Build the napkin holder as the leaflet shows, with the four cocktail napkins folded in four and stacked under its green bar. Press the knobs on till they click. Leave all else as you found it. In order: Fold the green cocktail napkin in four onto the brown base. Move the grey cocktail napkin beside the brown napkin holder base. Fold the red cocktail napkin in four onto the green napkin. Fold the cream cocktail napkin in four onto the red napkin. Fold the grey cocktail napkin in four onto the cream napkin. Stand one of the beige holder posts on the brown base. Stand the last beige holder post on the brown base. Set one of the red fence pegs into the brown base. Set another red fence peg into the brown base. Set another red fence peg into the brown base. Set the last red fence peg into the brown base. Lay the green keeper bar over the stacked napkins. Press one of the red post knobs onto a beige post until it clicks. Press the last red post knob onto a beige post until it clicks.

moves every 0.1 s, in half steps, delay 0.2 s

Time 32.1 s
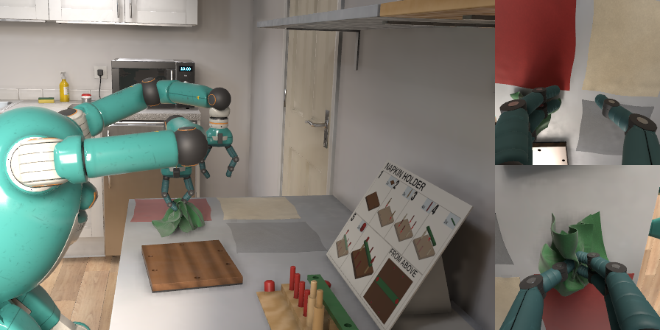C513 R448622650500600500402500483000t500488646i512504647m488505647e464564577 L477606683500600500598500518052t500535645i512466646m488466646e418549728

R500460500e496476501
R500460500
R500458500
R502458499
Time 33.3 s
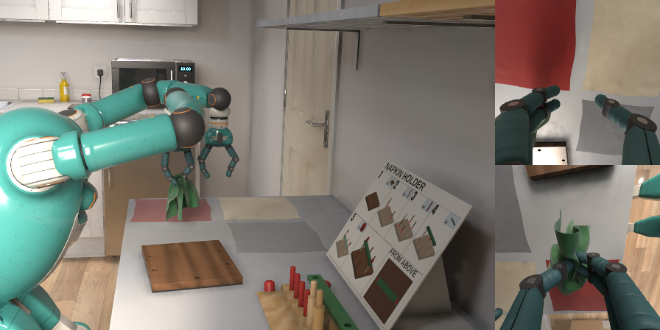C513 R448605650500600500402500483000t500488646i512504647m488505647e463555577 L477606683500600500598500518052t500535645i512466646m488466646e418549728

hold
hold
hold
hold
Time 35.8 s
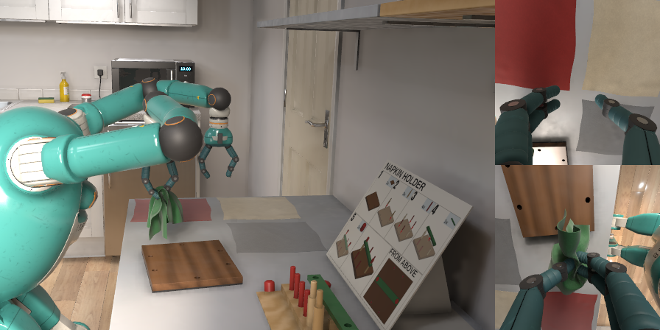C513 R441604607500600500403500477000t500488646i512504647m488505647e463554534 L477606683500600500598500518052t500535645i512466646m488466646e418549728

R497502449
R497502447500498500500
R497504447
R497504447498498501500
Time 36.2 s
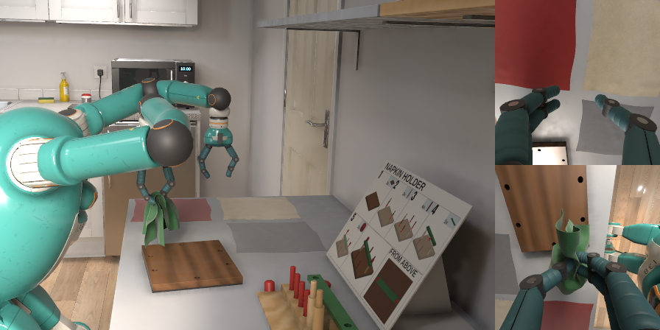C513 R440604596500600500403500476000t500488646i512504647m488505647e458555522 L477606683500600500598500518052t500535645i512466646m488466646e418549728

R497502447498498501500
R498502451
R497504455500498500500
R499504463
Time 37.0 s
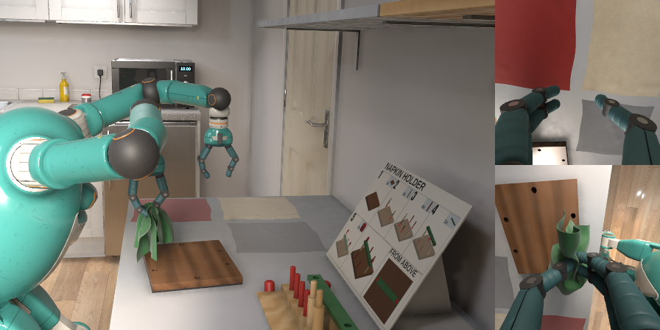C513 R439606577500600500404500473000t500488646i512504647m488505647e446557503 L477606683500600500598500518052t500535645i512466646m488466646e418549728

R506510486e498538494
R512506492499500502500e495512491
R516506499498500507500e498498501
R520508504497500511500e504498505
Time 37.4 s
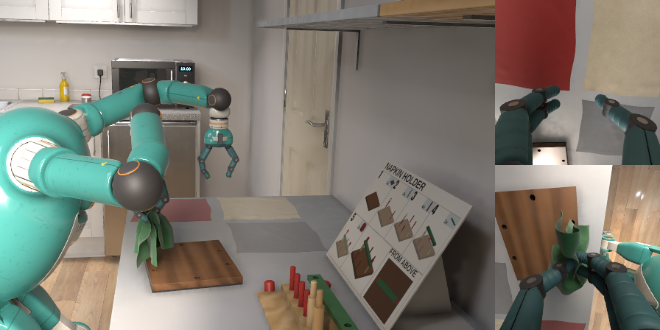C513 R440608573500600500404500473000t500488646i512504647m488505647e448572502 L477606683500600500598500518052t500535645i512466646m488466646e418549728

R525508505497500511500e506500507
R525508505497500509500e507498508
R523506508497500509500e509498510
R523508508498500509500e508496512
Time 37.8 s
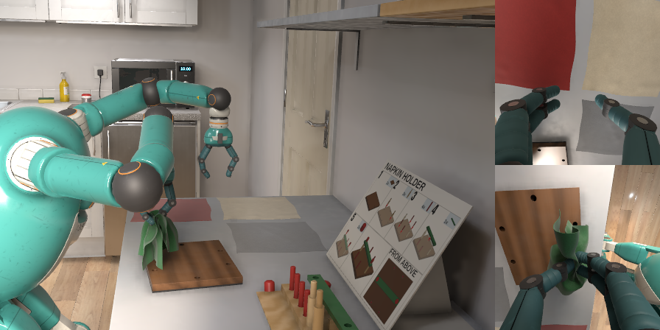C513 R445610574492600498404491474000t500488646i512504647m488505647e449571503 L477606683500600500598500518052t500535645i512466646m488466646e418549728

R523512508498500509500e509504508
R525512505498500509500e510500512 Le498494501
R523514506497500509500e510502512
R523516506496500507500e510500512
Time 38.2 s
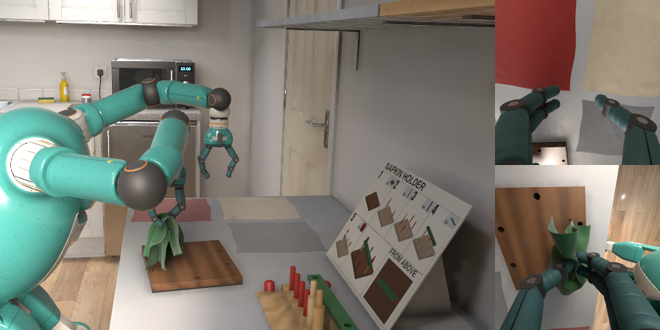C513 R449611575486599496405485474000t500488646i512504647m488505647e450571505 L477606683500600500598500518052t500535645i512466646m488466646e418549728

R521518506498500507500e508500512
R523516506498500509500e508500514
R523518506498500509500e508500512
R521520506497500509500e511502516
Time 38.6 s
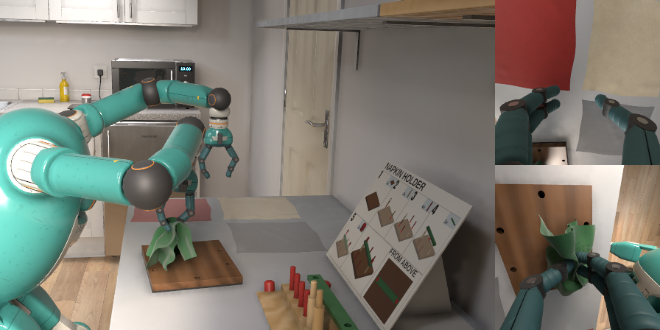C513 R454615576478597494406478474000t500488646i512504647m488505647e453571508 L477606683500600500598500518052t500535645i512466646m488466646e418548727

R521516506497500509500e511502517
R520518504498500509500e508508512
R520516504498500507500e508506512
R518518505498500507500e508506514
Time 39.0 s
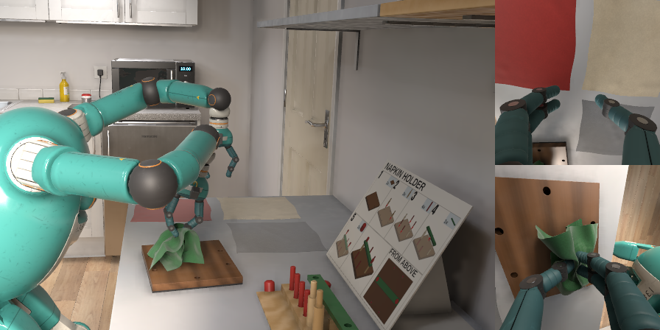C513 R458618577471596492408470475000t500488646i512504647m488505647e454572510 L477606683500600500598500518052t500535645i512466646m488466646e418548727

R518518505498500507500e508504514
R518516505498500507500e508498514
R518516505498500507500e508500514
R518514505498500507500e509506516
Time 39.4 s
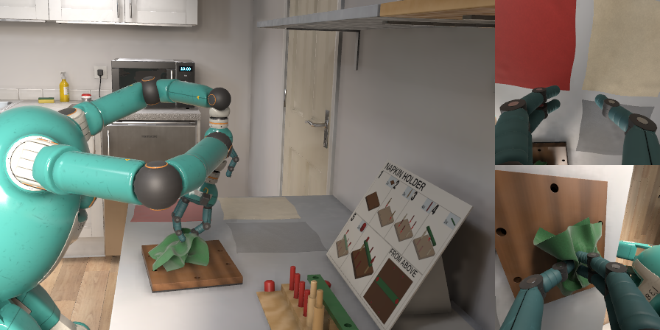C513 R463622579466593491410464475000t500488646i512504647m488505647e457573514 L477606683500600500598500518052t500535645i512466646m488466646e418548727

R518514505498500507500e509508516
R518516505
R516514506
R516512506498500501500
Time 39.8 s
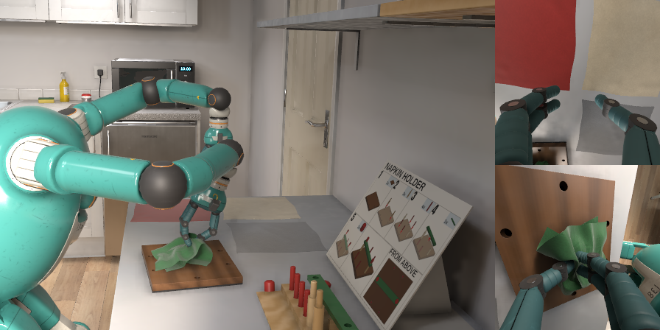C513 R466625579461591489412459476000t500488646i512504647m488505647e458574517 L477606683500600500598500518052t500535645i512466646m488466646e418548727

R516512506e505496511
R516512506501500502500e505490511
R516510504e505492509
R509506502
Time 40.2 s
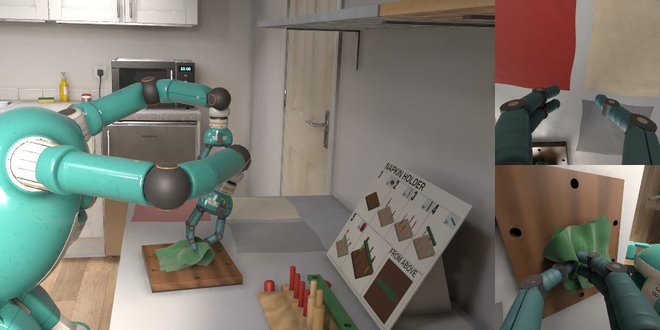C513 R470628581460591489412458476000t500488646i512504647m488505647e460574521 L477606683500600500598500518052t500535645i512466646m488466646e418548727

R504502501
hold
hold
R499486496500502494500
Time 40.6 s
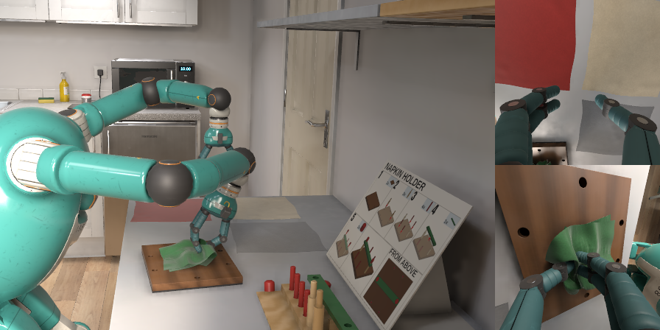C513 R472629581459591489413458476000t500488646i512504647m488505647e460574521 L477606683500600500598500518052t500535645i512466646m488466646e418548727

R495472491502504487500
R495464489504506484500
R497464488504506486500
R499464488504506486500
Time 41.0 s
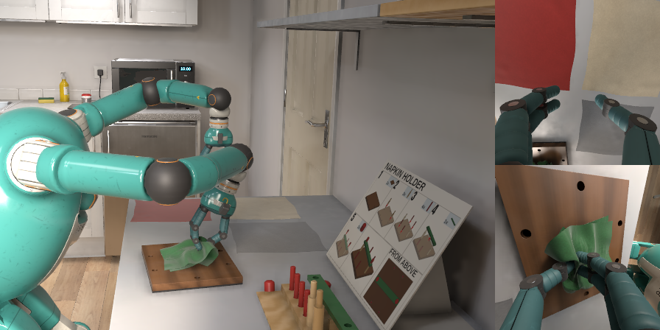C513 R472626580465593491410464477000t500488646i512504647m488505647e458571517 L477606683500600500598500518052t500535645i512466646m488466646e418548727

R497466488504506486500
R496466487502506487500
R497464484502508485500
R500464479501516483500
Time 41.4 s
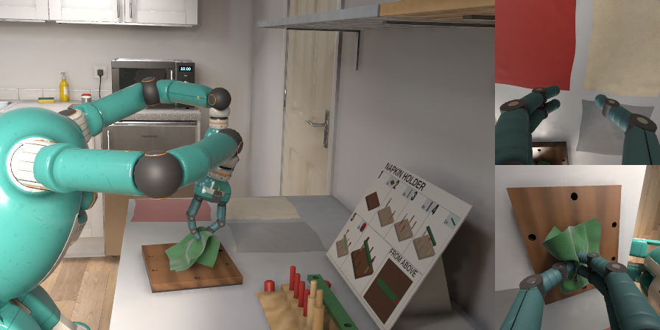C513 R471618578475597495405474481000t500488646i512504647m488505647e455566512 L477606683500600500598500518052t500535645i512466646m488466646e418548727

R500466473501526483500e469468465
R501466468501530483500
R500466466501530483500
R502470464501530481500
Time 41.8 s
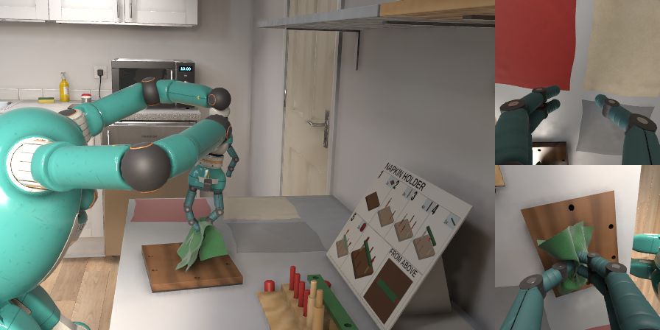C513 R471611573487599498401487495000t500488646i512504647m488505647e448560504 L477606683500600500598500518052t500535645i512466646m488466646e418548727

R502472464499532484500
R503480462499532490500
R505490461499532496500
R507498460500534500500
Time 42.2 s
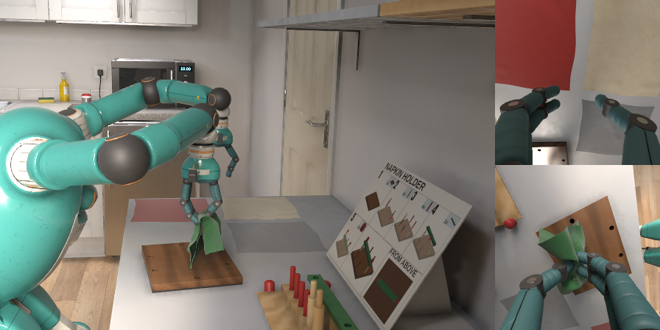C513 R472605566498600500401498515000t500488646i512504647m488505647e442557498 L477606683500600500598500518052t500535645i512466646m488466646e418548727

R507502460500534500500
R506502458500534500500
R506502458500532500500
R507502460500532500500
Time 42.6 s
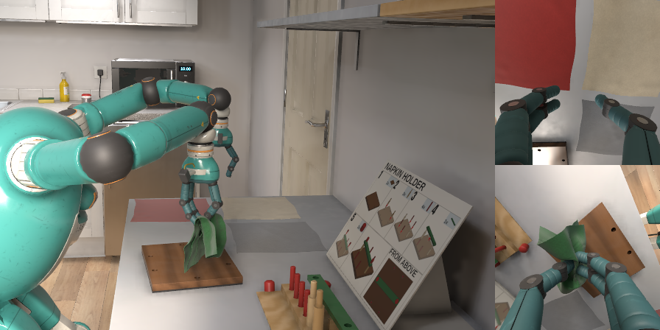C513 R473604557500600500408500539000t500488646i512504646m488505647e436556493 L477606683500600500598500518052t500535645i512466646m488466646e418548727

R507504460500534500500
R508504458500534500500
R508502458500532500500
R506502458498532501500
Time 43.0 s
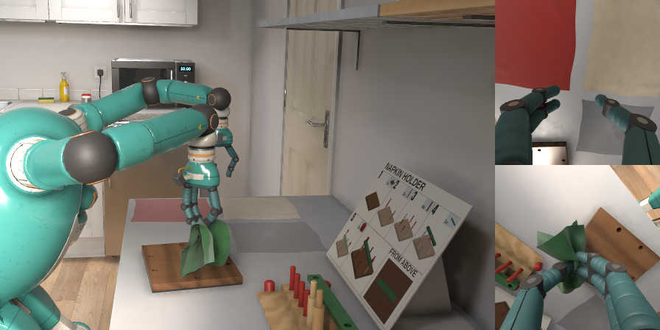C513 R475605548500600500422500563000t500488646i512504646m488505647e428555488 L477606683500600500598500518052t500535645i512466646m488466646e418548727

R505502459498534501500
R507502460499534498500
R507502460499532498500
R506504458500532500500
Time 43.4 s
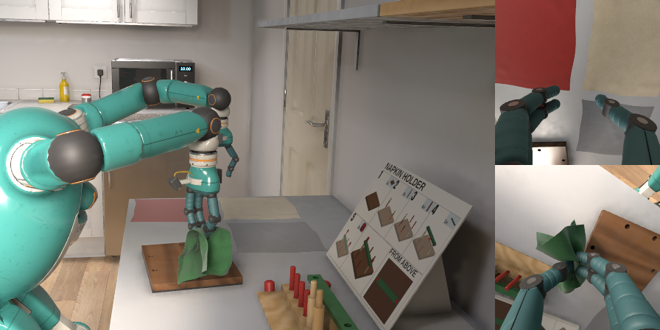C513 R476605539500600500441500580000t500488646i512504646m488505647e423554485 L477606683500600500598500518052t500535645i512466646m488466646e418548727

R506504458500534500500
R506502458500534500500
R506502463500530500500
R503502476500520500500
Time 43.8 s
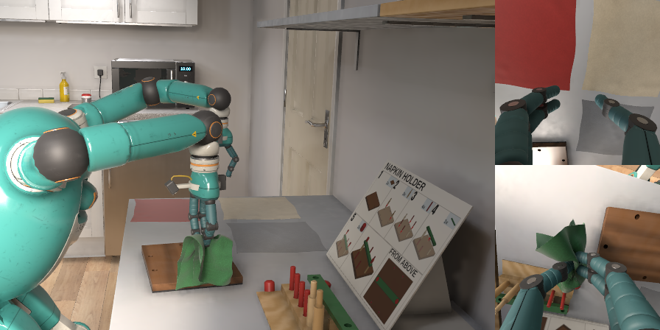C513 R478606530500600500462500593000t500488646i512504646m488505647e418553483 L477606683500600500598500518052t500535645i512466646m488466646e418548727

R502500493
hold
hold
hold
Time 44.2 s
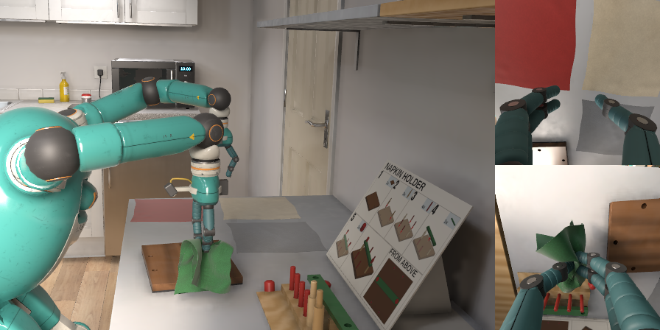C513 R478606526500600500474500597000t500488646i512504646m488505647e417552483 L477606683500600500598500518052t500535645i512466646m488466646e418548727

hold
hold
hold
hold
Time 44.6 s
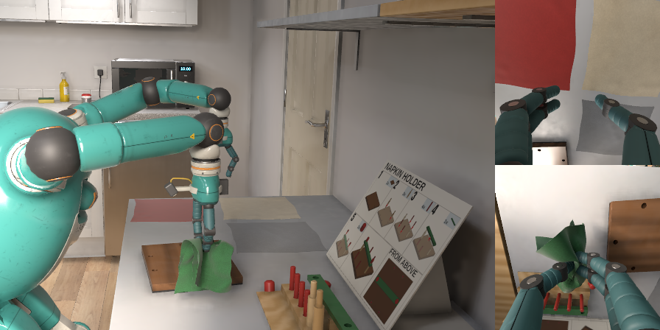C513 R478606526500600500474500596000t500488646i512504646m488505647e417552483 L477606683500600500598500518052t500535645i512466646m488466646e418548727

hold
hold
hold
hold
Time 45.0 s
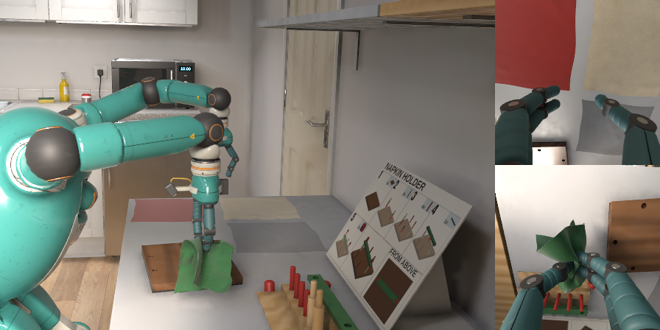C513 R478606526500600500473500596000t500488646i512504646m488505647e417552483 L477606683500600500598500518052t500535645i512466646m488466646e418548727

hold
hold
hold
hold
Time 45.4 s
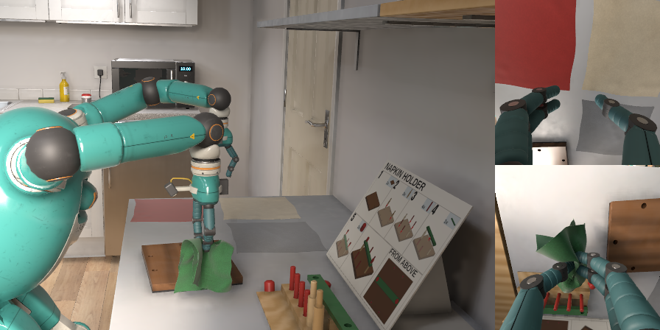C513 R478606526500600500473500596000t500488646i512504646m488505647e417552483 L477606683500600500598500518052t500535645i512466646m488466646e418548727

hold
R499510511
R499520523498500499500
R496526528
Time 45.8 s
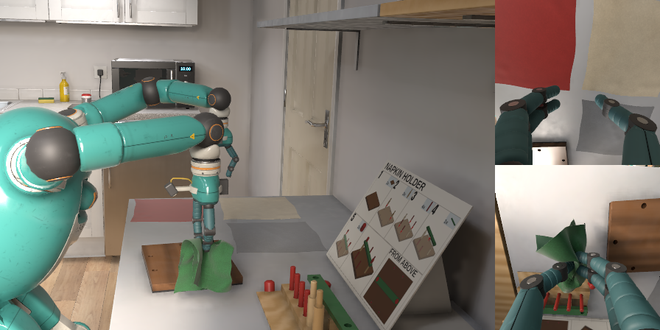C513 R478606526500600500474500596000t500488646i512504646m488505647e417552483 L477606683500600500598500518052t500535645i512466646m488466646e418548727

R496524528498500499500
R496522528498500499500
R495520531496500499500
R493516533496500499500
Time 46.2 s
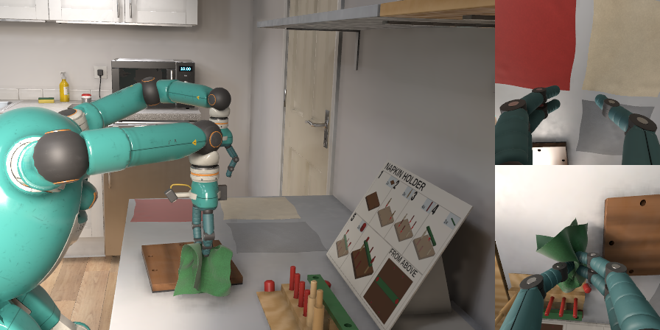C513 R478612533501600498473502596000t500488646i512504646m488505647e421554484 L477606683500600500598500518052t500535645i512466646m488466646e418548727

R492510536496500499500e522502510
R490506538493500498500
R491504540493500498500
R489506539493500498500
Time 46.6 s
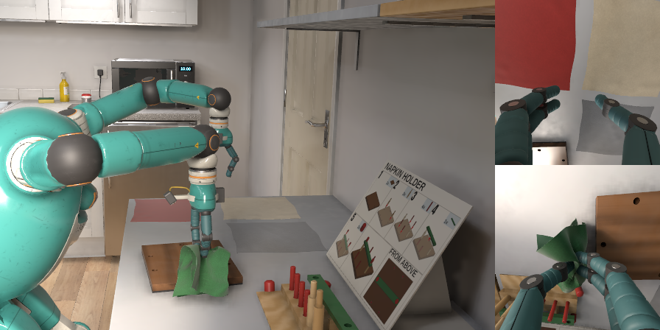C513 R476614539502600494474506596000t500488646i512504646m488505647e424555486 L477606683500600500598500518052t500535645i512466646m488466646e418548727

R489504539493500498500
R489504539495500497500
R489506539496500499500
R490506538493500498500
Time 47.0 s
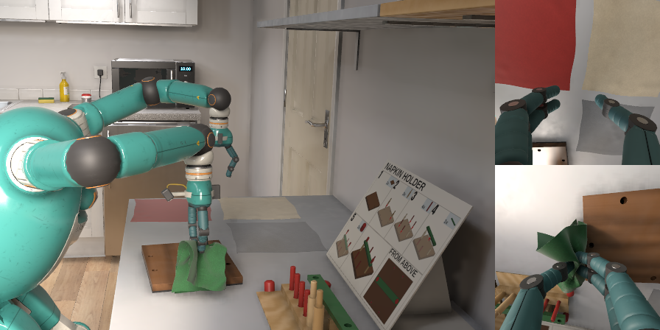C513 R474615547503599489473512596000t500488646i512504646m488505647e431557490 L477606683500600500598500518052t500535645i512466646m488466646e418548727

R490506536491500498500
R489508534491500498500
R491508534493500498500
R491508534493500498500e532504532
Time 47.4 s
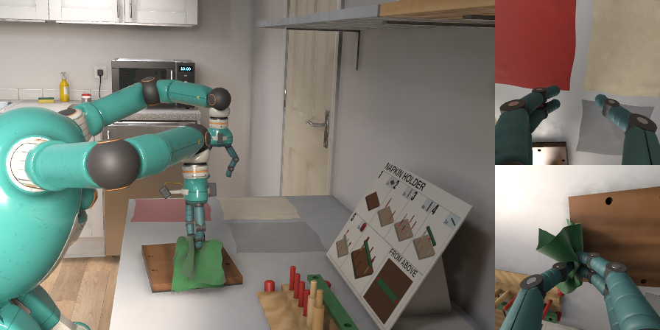C513 R472617555505598483474517595000t500488646i512504646m488505647e439559495 L477606683500600500598500518052t500535645i512466646m488466646e418548727

R489510534493500498500e534504538
R490510536493500498500e535508540
R491510534493500498500e533508540
R491510532491500498500e533510540
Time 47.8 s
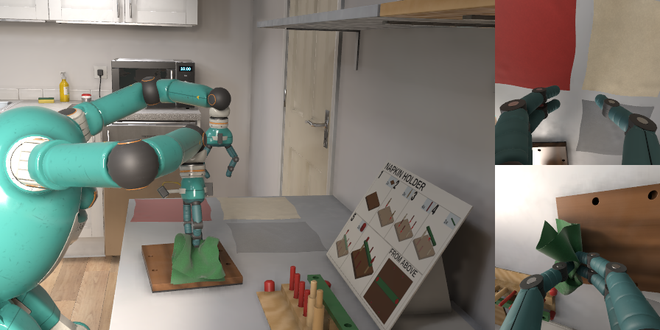C513 R470618563506597478474523594000t500488646i512504646m488505646e446560502 L477606683500600500598500518052t500535645i512466646m488466646e418548727

R491508532493500498500e531506541
R491510532493500498500e527504542
R492510529493500498500e524498539
R493514527493500498500e521492536
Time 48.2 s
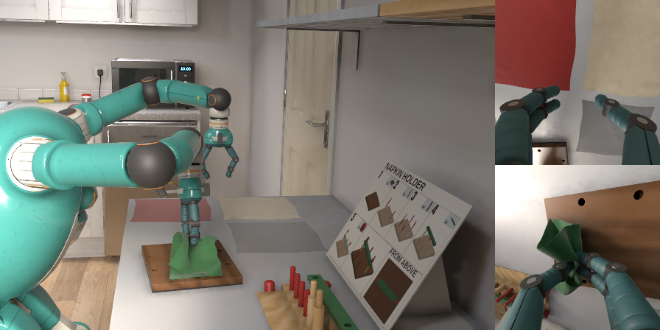C513 R468621570508596472474529592000t500488646i512504646m488505646e453562510 L477606683500600500598500518052t500535645i512466646m488466646e418548727

R493516525493500498500e520494538
R493514525493500498500e520488538
R491514526494500500500e518488539
R493514525496500499500e516490539
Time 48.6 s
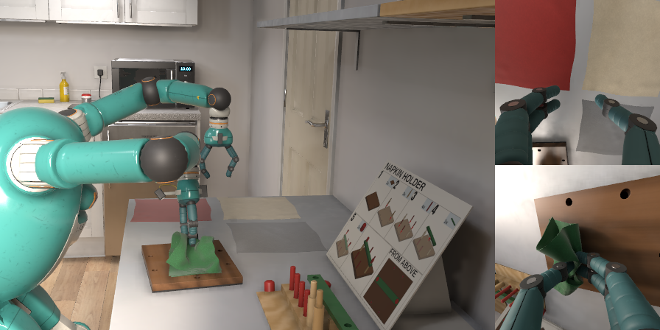C513 R466623575509594466475535590000t500488646i512504646m488505646e458561519 L477606683500600500598500518052t500535645i512466646m488466646e418548727

R493514525495500497500e516494539
R494512523495500497500e513492538
R494512521e510492533
R495510518498500501500e509496529
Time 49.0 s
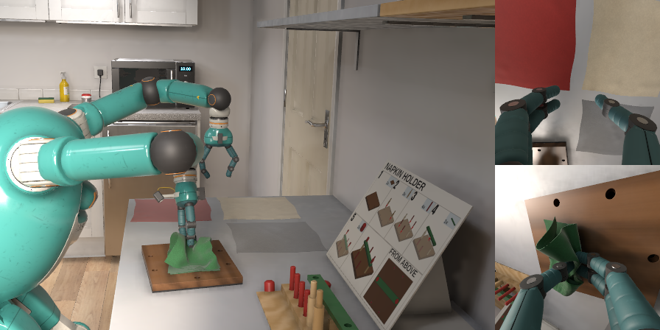C513 R465627581511592462476540589000t500488646i512504646m488505646e462559530 L477606683500600500598500518052t500535645i512466646m488466646e418548727

R495510518498500501500
R495508518498500499500
R494508516498500499500
R497506509
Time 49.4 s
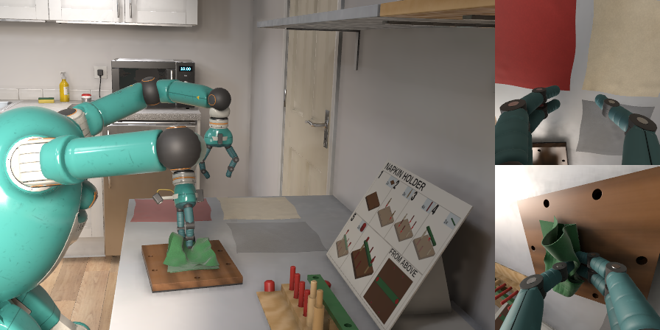C513 R464629585511591461476541588000t500488646i512504646m488505646e464559534 L477606683500600500598500518052t500535645i512466646m488466646e418548727

R499502504
hold
R500500500
Rt500515493i500489495
R500500500t500506496i500499498m500498498
Rt500490499i500516500m500516500
R501500502t500478500i500528500m500528500
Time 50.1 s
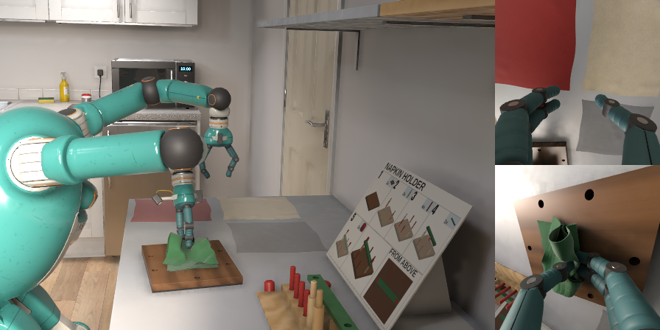C513 R463629586511591460476542588000t500488646i512504646m488505646e464560537 L477606683500600500598500518052t500535645i512466646m488466646e418548727

Rt500476501i500528501m500528501
Rt500485500i500518500m500517500
Rt500494500i500507500
hold
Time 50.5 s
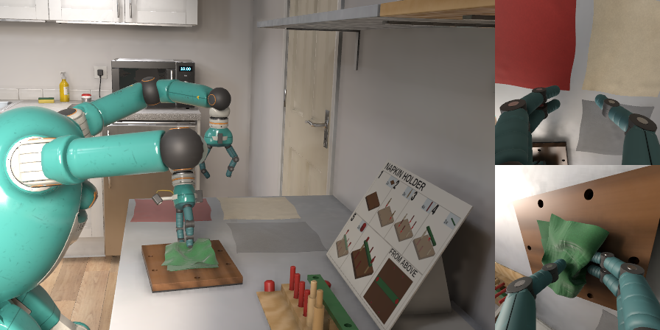C513 R463630587511591460476542588039t500471646i512527647m488527647e465560537 L477606683500600500598500518052t500535645i512466646m488466646e418548727

hold
R499500502
hold
R497500505
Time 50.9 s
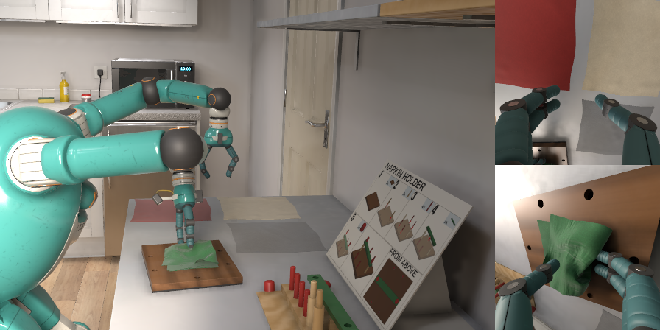C513 R463630587511591460476542588052t500465645i512534647m488534647e465560538 L477606683500600500598500518052t500535645i512466646m488466646e418548727

R498498507
R498498509
R498498509502500501500
R497500509507500502500
